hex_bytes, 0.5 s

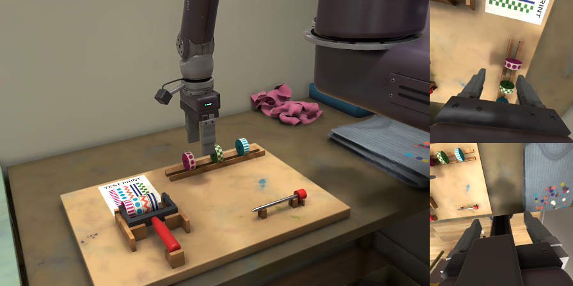R 262 215 889, 0 100 0, 86 0 51, 94. L -49 423 902, -1 100 0, -46 0 89, 66. Base. Camera 529, -2 43 90, 100 4 0

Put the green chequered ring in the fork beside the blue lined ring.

80280580180080080000063E92B8198008008004C7800800800
